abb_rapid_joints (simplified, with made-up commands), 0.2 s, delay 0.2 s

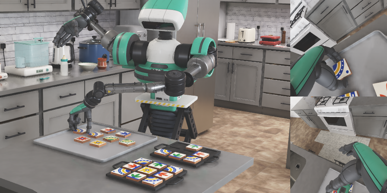R joints 21 122 20 129 -88 83 -24, 415 -318 420, 77 23 -59, 4 -95 -31, 96, tips 15 -12 123, 21 106 124, 4 106 125, -13 107 122, -28 104 102. L joints 75 -6 -84 57 94 -56 -41, 447 -223 22, 0 0 -100, 10 99 0, 58, tips 15 -10 124, 24 -83 125, 6 -83 125, -10 -40 66, -22 -40 59. Torso joints 323. Base. Camera 2230 836 632, -90 -38 -21, -39 92 3
T_ROB_R: MoveAbsJ [21.2,122.0,19.6,129.0,-87.7,82.9,-24.2], v10, fine, tool0;
T_ROB_R: g_MoveTo 96.0;
T_ROB_R: Set_thumb [15.0,-12.0,123.1];
T_ROB_R: Set_index [21.1,105.6,124.2];
T_ROB_R: Set_middle [4.0,106.3,125.3];
T_ROB_R: Set_ring [-12.5,106.7,121.6];
T_ROB_R: Set_little [-28.1,104.4,102.2];
T_ROB_L: MoveAbsJ [75.2,-6.5,-84.4,56.9,94.1,-56.3,-40.6], v10, fine, tool0;
T_ROB_L: g_MoveTo 58.0;
T_ROB_L: Set_thumb [14.8,-10.3,124.3];
T_ROB_L: Set_index [23.9,-83.3,125.5];
T_ROB_L: Set_middle [6.2,-83.3,125.2];
T_ROB_L: Set_ring [-9.6,-40.0,66.2];
T_ROB_L: Set_little [-21.6,-39.6,59.2];
Set_torso [323.5];
Set_base [0.0,0.0,0.0];

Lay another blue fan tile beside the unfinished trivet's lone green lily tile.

T_ROB_L: g_MoveTo 33.8;
T_ROB_L: Set_thumb [14.8,-23.2,124.3];
T_ROB_L: Set_index [23.9,-70.4,125.5];
T_ROB_L: Set_middle [6.2,-70.1,125.2];
T_ROB_L: Set_ring [-9.7,-40.0,65.5];
T_ROB_L: Set_little [-21.4,-39.6,59.2];
Set_base [0.0,-0.2,0.0];
